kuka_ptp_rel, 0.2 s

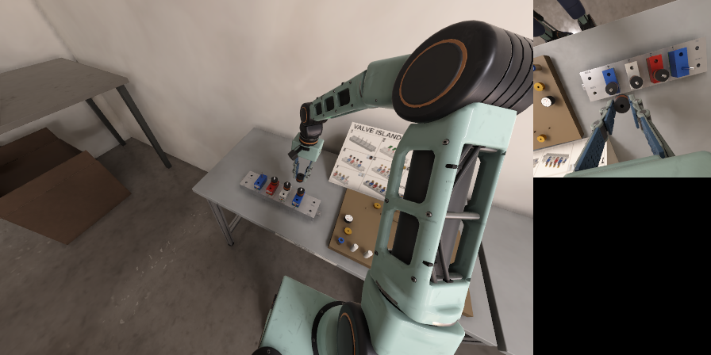R joints -11 36 21 97 -16 51 44, 489 230 132, 0 -1 -100, 9 100 -1, 30. Torso joints 436. Base. Head 24 50. Camera -9 166 694, 59 26 -77, 40 -92 0

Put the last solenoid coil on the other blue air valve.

PTP_REL {A1 -5.22, A2 2.91, A3 0.15, A4 -5.13, A5 -0.69, A6 2.41, A7 4.62}
GRIP(21.0)
